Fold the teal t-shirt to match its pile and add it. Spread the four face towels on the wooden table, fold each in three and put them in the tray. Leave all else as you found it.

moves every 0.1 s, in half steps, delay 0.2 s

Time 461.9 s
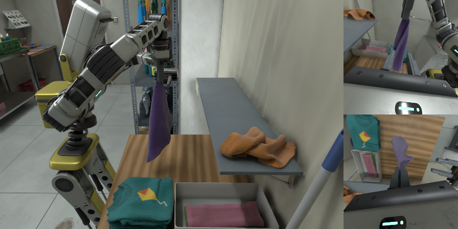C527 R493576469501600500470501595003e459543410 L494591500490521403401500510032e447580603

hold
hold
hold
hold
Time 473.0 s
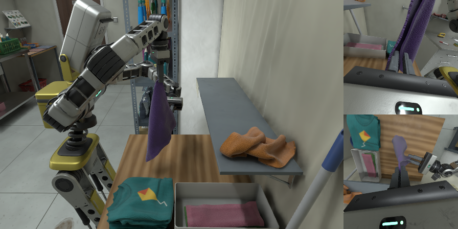C527 R493576469501600500468501595003e459543410 L498620479481518403402500520013e466595588

L500518500e500504500
L500520502e500504500
Re496496501 L500520502e500508498
L500516502e498508502
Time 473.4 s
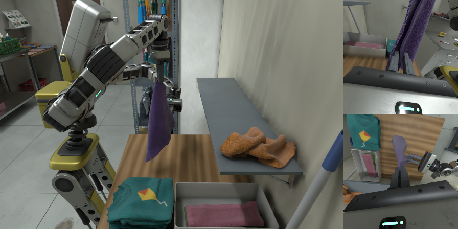C527 R493576469501600500468501595003e459543410 L497622479481518403402500520013e466596588

L500510500e500502500
hold
hold
R500498500500498500500
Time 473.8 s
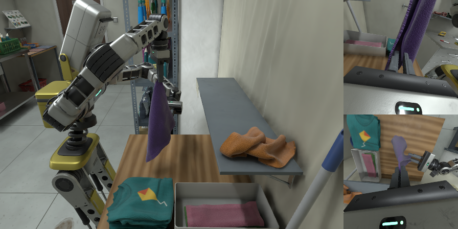C527 R493576469501600500468501595003e458542410 L497626479481517403402500520013e466597588

hold
hold
hold
hold
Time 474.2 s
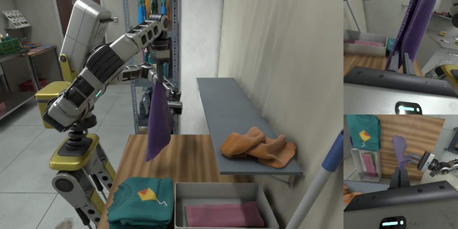C527 R493576469501600500467501595003e458543410 L497626479481518403402500520013e466597588

hold
L499504504
L501508506
L503510508
L503510508
hold
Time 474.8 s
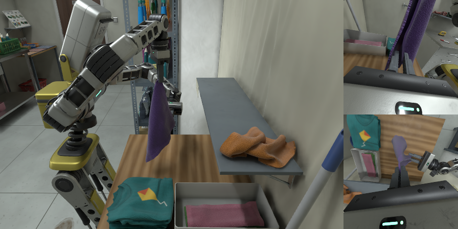C527 R493576469501600500467501595003e458543410 L497627480481518403402500520013e466597588

hold
hold
L500500500500500500494
L500500500500500500494
hold
